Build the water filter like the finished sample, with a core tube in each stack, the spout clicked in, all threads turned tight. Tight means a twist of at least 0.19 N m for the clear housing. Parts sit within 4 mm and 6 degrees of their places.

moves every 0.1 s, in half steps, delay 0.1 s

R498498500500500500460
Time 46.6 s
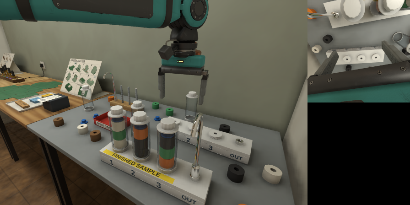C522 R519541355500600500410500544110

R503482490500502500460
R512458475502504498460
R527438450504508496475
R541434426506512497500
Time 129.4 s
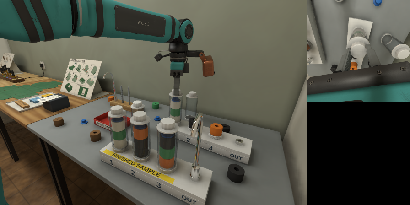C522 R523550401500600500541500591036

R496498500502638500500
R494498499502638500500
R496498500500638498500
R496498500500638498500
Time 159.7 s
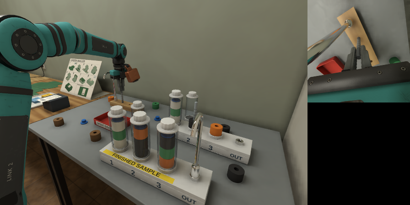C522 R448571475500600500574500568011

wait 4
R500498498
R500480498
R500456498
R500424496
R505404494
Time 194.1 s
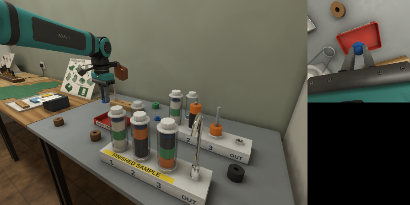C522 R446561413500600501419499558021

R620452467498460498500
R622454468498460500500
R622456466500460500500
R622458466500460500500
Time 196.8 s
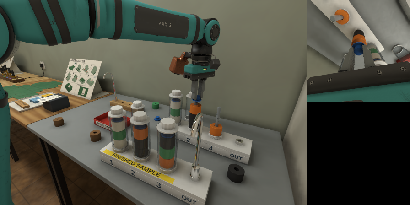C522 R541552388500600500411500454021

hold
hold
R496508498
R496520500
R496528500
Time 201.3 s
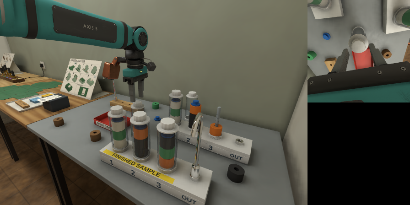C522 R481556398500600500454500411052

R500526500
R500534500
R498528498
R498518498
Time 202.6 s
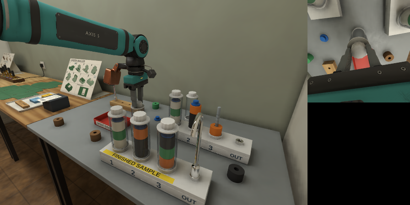C522 R481562398500600499454499411036

R498470498
R498438498
R500400498
R504378496
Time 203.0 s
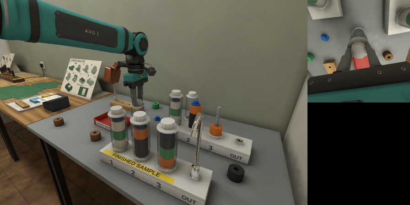C522 R481557398500600500454500411036

R513368495500496500500
R523368494500494500500
R537374494500488500500
R551380491500484500500
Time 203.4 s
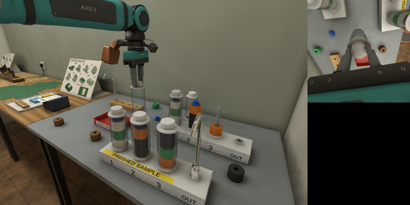C522 R483534397500600500456500410036

R568390486500480500500
R582400484500476498500
R596416481500472498500
R606430480500470498500
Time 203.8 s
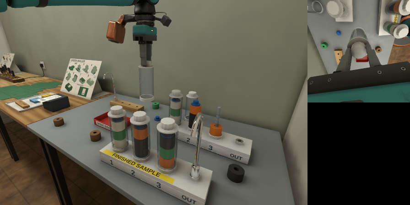C522 R495516395500600500468500405036

R615446479500468500500
R621460478498466500500
R625478478498464498500
R627494478498462498500
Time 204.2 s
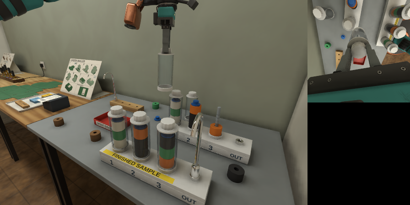C522 R516507392499600500487500401036

R623514478500464498500
R613530479500466498500
R582546484500476498500
R545550490500486498500
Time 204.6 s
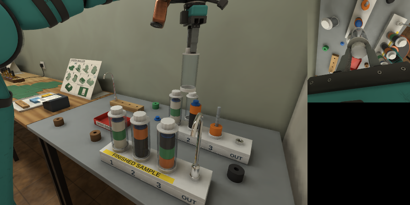C522 R537510388500600500509500400036

R515536495
R500516498
hold
hold
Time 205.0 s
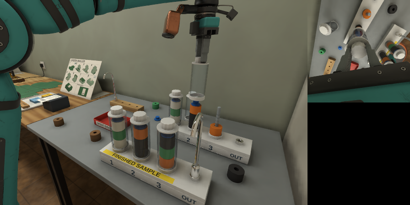C522 R541516388500600500513500401036

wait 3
R496496500
hold
R494496501
hold
R496496500
hold
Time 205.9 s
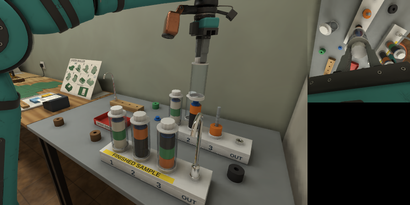C522 R541516388500600500513500401036

hold
R496518498500498500500
R496542498500494500500
R496572496500484500500
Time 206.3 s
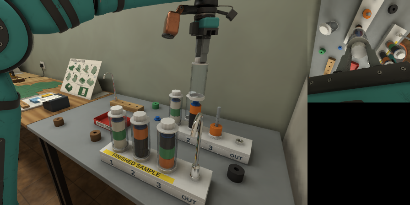C522 R541518388500600500513500401036

R498590498500474500500
R498602498500468500500
R498604500500466500500
R496594500500470500500
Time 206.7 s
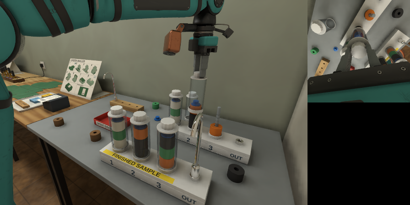C522 R541534388500600501528500404036

R496578500500476500500
R496556500500484500500
R498538498500500500500
R498518498498540500500
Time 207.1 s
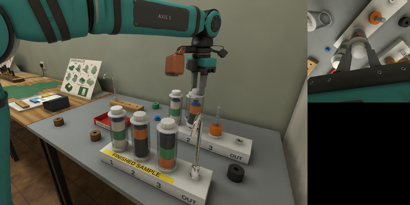C522 R541548388500600501541501409036

R498506498500586500500
R496504498500618500500
R496502496500630500500
R496502498500630500500
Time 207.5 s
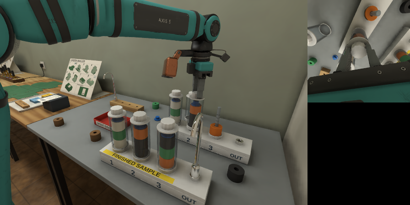C522 R541549388500600500493500400036

R496502498500630502500
R496502498500630502500
R496502496500632502500
R496502496500632500500
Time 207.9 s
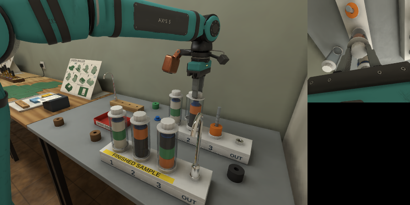C522 R541549388500600500425500434036

R496502496500632500500
R496502498500632500500
R496502498500632500500
R496502498500632500500
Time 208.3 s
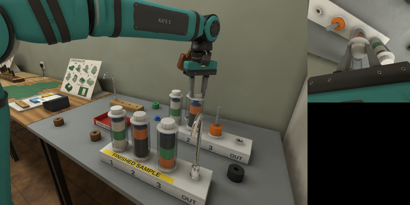C522 R541549388500600500400500506036

R496502498500630500500
R496502496500630500500
R496502496500630500500
R496502496500632500500
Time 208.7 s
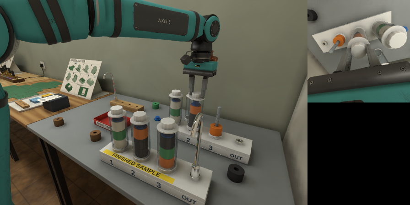C522 R541549388500600500434500575036

R496502496500632500500
R496502496500632500500
R496500496500632500500
R498500496500632500500
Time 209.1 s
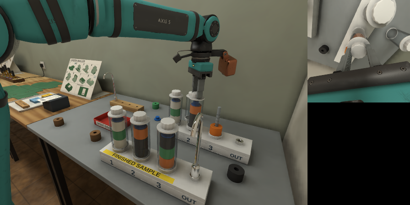C522 R541549388500600500506500600036

R498500496500632500500
R498500496500630500500
R496500496502630500500
R496500496502632500500
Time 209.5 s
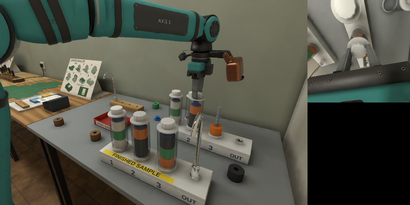C522 R541549388500600500575500567036

R496500496500632500500
R498500496500632500500
R498500496498630500500
R496500496498632500500
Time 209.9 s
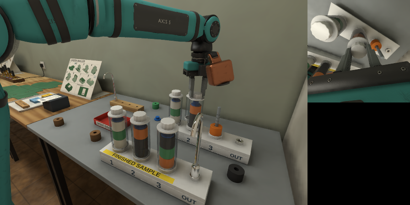C522 R541549388500600501600500494036

R496500496498624500500
R496500496498590500500
R496500496500548500511
R496500496500518500500
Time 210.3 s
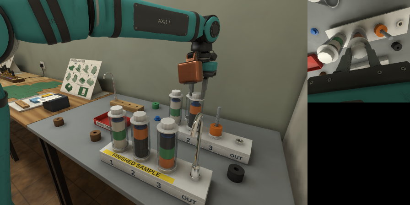C522 R541549388500600501575500434036

R496498496500508500500
hold
R498498500
hold
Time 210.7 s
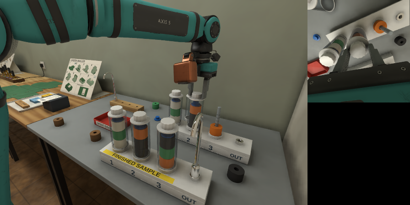C522 R541550387500600501572500430047

hold
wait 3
R496496500
R496496502500492500500
R496496502500454500500
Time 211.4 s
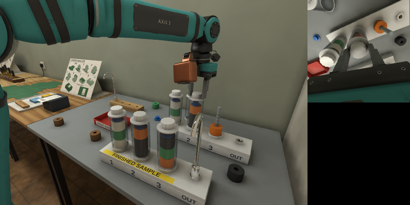C522 R541550388500600500572500431047

R498496500500410500500
R498496498500376500500
R498496498500364500500
R496498500500362498500
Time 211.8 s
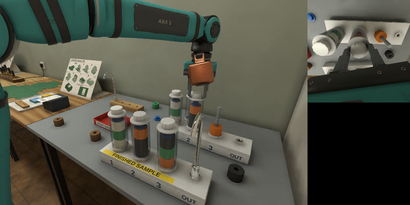C522 R541550388499600500599501486047

R496498500500362498500
R496498500500362498500
R498496498500362498500
R498496500500362498500
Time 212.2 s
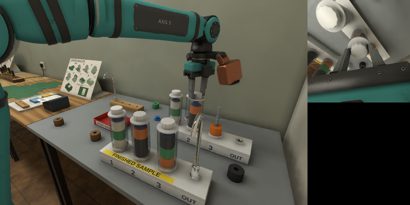C522 R541550388500600500577500564047

R498496500500362498500
R496496500500362500500
R496498498500362500500
R498498498500362500500
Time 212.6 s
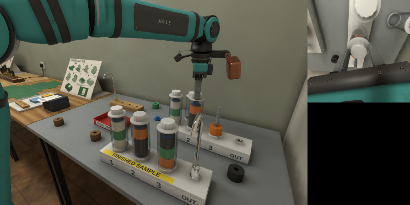C522 R541550388500600500504500600047

R498498498500362498500
R498496500502362500500
R496496500502362500500
R498496500500362500500
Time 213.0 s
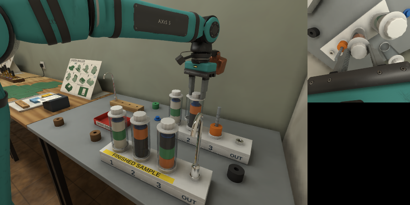C522 R541550388500600500428500570047

R498498498500362500500
R498498498500364500500
R498498498500364500500
R496496500500362500500
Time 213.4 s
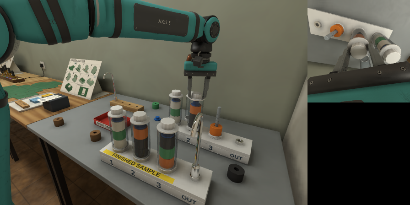C522 R541550388500600500400500494047

R496496500500362500500
R496496500500362500500
R498498500500362500500
R498498500500362500500
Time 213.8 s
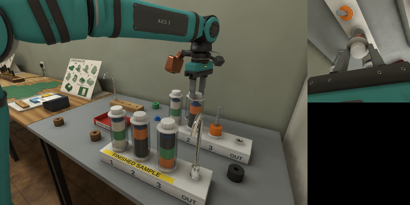C522 R541550388500600500437501422047

R498498500498362500500
R498498498498362500500
R498496498498370500500
R496496500500408500500
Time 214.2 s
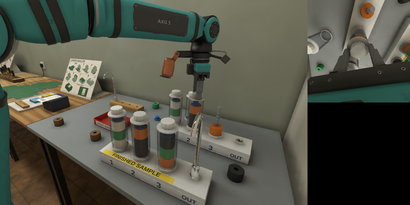C522 R541550388500600500515500401047

R496496500500450500460
R496498500500482500460
R498498500500494500460
R498498498500498500490
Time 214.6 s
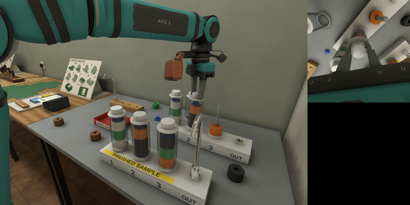C522 R541550388500600500537500407036

R498498498500500500490
R498498498500500500490
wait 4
R498498500500546500500
R498498500500592500500
R498498498500630500500
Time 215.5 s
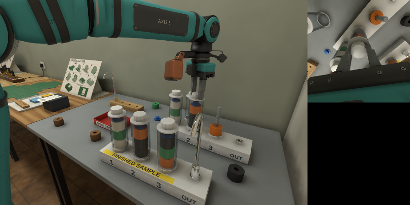C522 R541550388500600500526500403036

R498498498500638500500
R498498498500640500500
R498498498500640500500
R498498498500640500500
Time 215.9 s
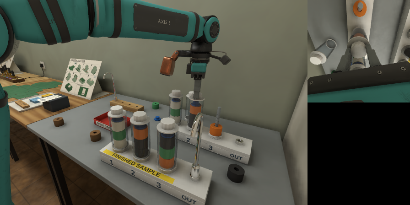C522 R541550388500600500447500415036

R498498496500640500500
R496498496500640500500
R496498496500640500500
R496498496500638500500
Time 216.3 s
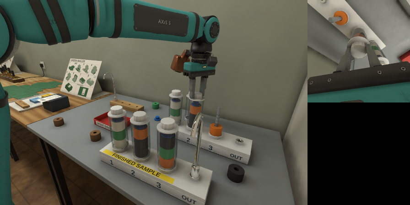C522 R541550388500600500402500482036

R496498496500638500500
R496498496500640500500
R496498496500640502500
R494498495500640502500
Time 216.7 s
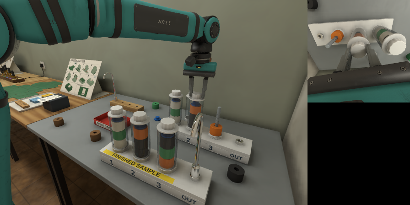C522 R541550388501600500421500561036

R494498495500640502500
R494498497500640502500
R494498497500640502500
R494498497500638500500
